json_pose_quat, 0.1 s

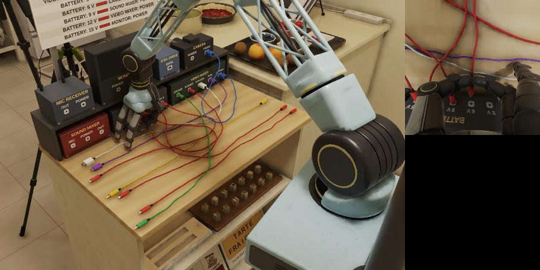R 786 -126 35, 7 -6 -100, 17 98 -4, 0, tips 0 -13 158, 30 94 177, 0 8 160, -30 94 176. Camera -56 687 832, 48 -65 -59, -81 -59 0
{"arm": {"position": [0.786, -0.126, 0.035], "rotation": [0.037, 0.086, 0.995, -0.025], "gripper": 0.000, "thumb": [0.000, -0.013, 0.158], "index": [0.030, 0.094, 0.177], "middle": [0.000, 0.008, 0.160], "ring": [-0.030, 0.094, 0.176]}}

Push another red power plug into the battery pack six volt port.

{"arm": {"position": [0.788, -0.126, 0.034], "thumb": [0.000, -0.008, 0.155], "middle": [0.000, 0.001, 0.156]}}
